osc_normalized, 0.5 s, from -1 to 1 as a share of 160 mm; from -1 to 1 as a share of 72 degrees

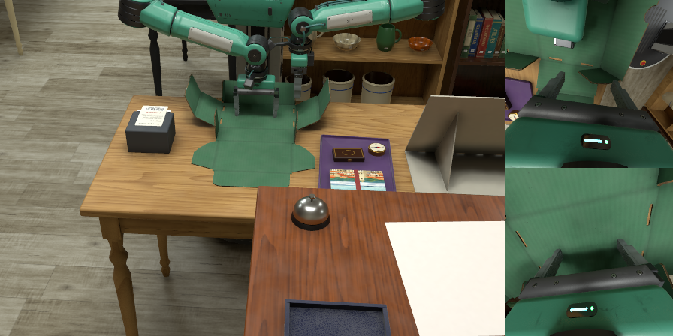R 486 82 15, 1 0 -100, 10 -100 0, 108. L 429 201 87, -2 -1 -100, -99 -11 2, 91. Base. Camera 2074 331 954, -80 -13 -58, -16 99 0

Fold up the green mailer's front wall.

[0.000, 0.000, 0.000, 0.000, 0.000, 0.000, -0.96, 0.262, 0.030, -0.042, 0.000, 0.000, 0.000, -0.64, 0.000, 0.000, 0.000]
